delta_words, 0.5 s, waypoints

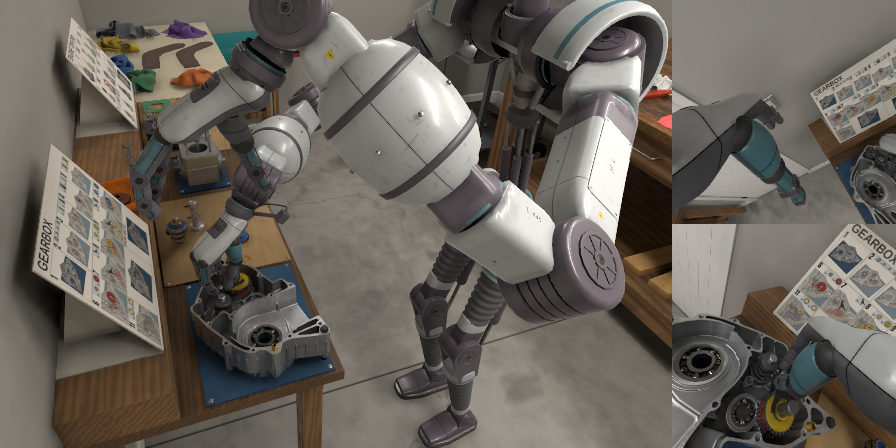R -230 788 787, -2 100 -3, -79 -4 -61, 2, tips 22 42 153, 24 73 155, 9 55 79. L -156 374 548, 0 100 0, 94 0 35, 119, tips 22 14 152, 30 -130 154, 6 -130 154. Base. Camera 895, 2 61 79, 100 -3 0

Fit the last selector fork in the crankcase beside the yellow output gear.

R down 12 tipaway 0 close 2t503517495i503483494m500500500 L right 0 B500500500
